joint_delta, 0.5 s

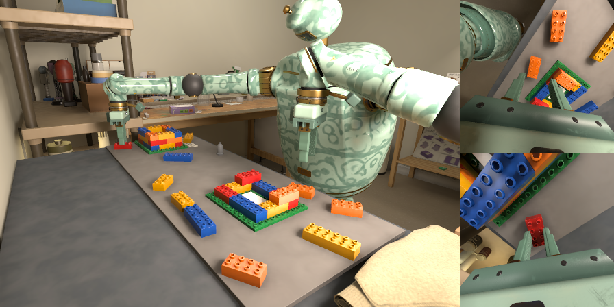R joints 100 46 -79 40 118 -111 55, 637 -510 40, 0 0 -100, 43 90 0, 24. L joints 101 48 -68 140 149 -131 75, 364 176 122, 0 0 -100, 91 42 0, 48. Torso joints 189. Base. Camera 868 601 323, -53 -79 -30, -83 55 0

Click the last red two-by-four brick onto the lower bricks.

R572531497636586370659476 L500502501501501500499500 B500500500
